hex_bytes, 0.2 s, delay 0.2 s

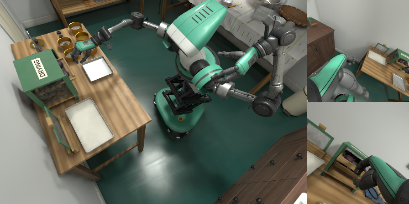R -378 714 677, -45 83 -32, -68 -56 -47, 14, tips 15 33 123, 23 61 125, 6 63 125, -10 40 65, -21 39 59. L 296 459 451, -67 63 39, 30 -24 92, 96, tips 15 12 123, 21 -106 124, 4 -106 125, -13 -107 122, -28 -104 102. Base. Camera 891, 7 86 50, 100 -8 0

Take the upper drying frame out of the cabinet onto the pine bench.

8018357EF8338157FDD1080080080080080080080080A80D800800800800800800800800800800800800000800800800800800800800800800800800800800800800800800800
